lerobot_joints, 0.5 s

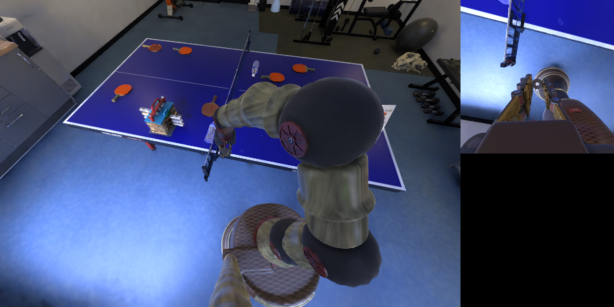R joints -25 -3 35 106 0 41 25, 446 191 328, 1 0 -100, -1 -100 0, 21. Torso joints 324. Base. Head -3 60. Camera 41 189 1038, 49 -3 -87, -5 -100 0
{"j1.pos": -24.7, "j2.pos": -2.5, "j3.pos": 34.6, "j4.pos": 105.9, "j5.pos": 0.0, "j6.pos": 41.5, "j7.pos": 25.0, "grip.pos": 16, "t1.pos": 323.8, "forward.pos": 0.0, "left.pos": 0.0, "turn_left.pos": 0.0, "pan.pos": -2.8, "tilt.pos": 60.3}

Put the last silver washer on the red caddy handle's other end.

{"j1.pos": -24.6, "j2.pos": -2.5, "j3.pos": 34.6, "j4.pos": 105.9, "j5.pos": 0.0, "j6.pos": 41.5, "j7.pos": 25.0, "grip.pos": 13, "t1.pos": 323.8, "forward.pos": 41.2, "left.pos": 149.1, "turn_left.pos": -3.4, "pan.pos": -2.9, "tilt.pos": 60.3}
